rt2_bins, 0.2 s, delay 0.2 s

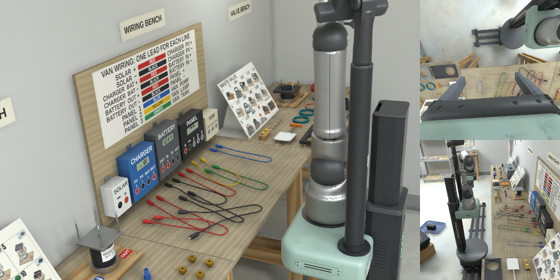R 135 -368 473, 0 0 -100, 0 100 0, 110. Base. Camera -278 1350 951, 43 -81 -39, -90 -44 -8

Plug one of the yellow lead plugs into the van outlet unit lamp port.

0 128 128 128 128 128 128 0 128 88 128
